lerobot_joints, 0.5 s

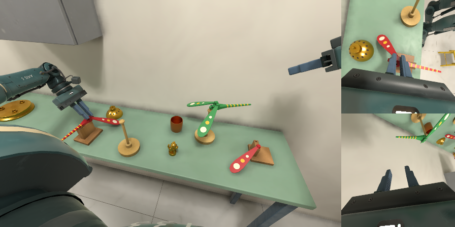R joints 71 8 -17 70 -122 93 153, 640 -67 1123, 39 67 -63, -86 51 1, 36. L joints 49 86 -61 56 -54 92 -114, 343 596 882, 9 -54 -84, -98 -18 1, 11. Torso joints 358. Base. Head 30 40. Camera 103 43 1296, 66 39 -64, 50 -86 0
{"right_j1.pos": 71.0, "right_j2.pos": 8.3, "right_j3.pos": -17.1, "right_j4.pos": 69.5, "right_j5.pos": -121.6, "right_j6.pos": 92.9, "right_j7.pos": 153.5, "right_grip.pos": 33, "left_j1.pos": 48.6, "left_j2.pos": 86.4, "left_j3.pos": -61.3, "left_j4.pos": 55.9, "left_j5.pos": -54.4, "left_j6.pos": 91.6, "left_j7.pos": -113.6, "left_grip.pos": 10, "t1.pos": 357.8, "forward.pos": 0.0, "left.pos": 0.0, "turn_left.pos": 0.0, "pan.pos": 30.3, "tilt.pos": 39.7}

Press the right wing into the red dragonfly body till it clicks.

{"right_j1.pos": 71.0, "right_j2.pos": 8.3, "right_j3.pos": -17.1, "right_j4.pos": 69.4, "right_j5.pos": -121.6, "right_j6.pos": 92.9, "right_j7.pos": 153.4, "right_grip.pos": 33, "left_j1.pos": 48.5, "left_j2.pos": 90.5, "left_j3.pos": -61.2, "left_j4.pos": 68.5, "left_j5.pos": -63.1, "left_j6.pos": 84.1, "left_j7.pos": -105.0, "left_grip.pos": 24, "t1.pos": 357.6, "forward.pos": -0.1, "left.pos": -0.2, "turn_left.pos": 0.0, "pan.pos": 30.3, "tilt.pos": 39.7}
